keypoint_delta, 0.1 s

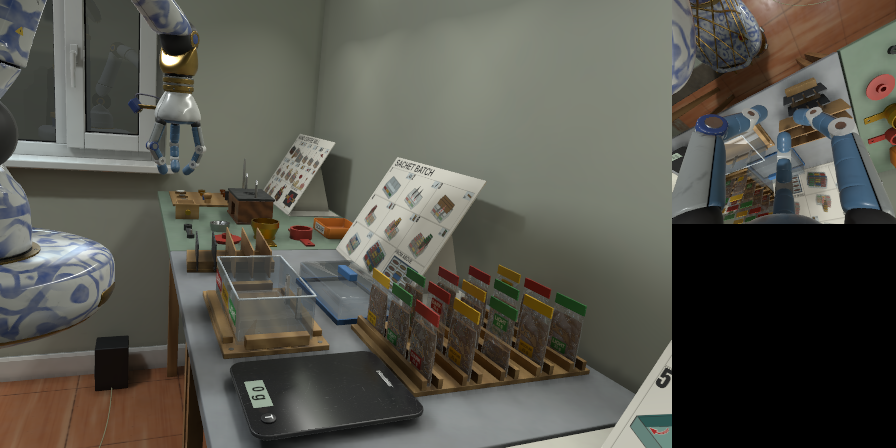R -316 139 1042, 0 100 1, 59 -1 80, 32, tips 0 -30 147, 18 11 147, -18 11 147. Base. Camera 367, 2 21 98, 100 -9 0

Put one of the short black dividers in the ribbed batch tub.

R507509510506500511497500488t500512500i497498500m503498500 B500500500
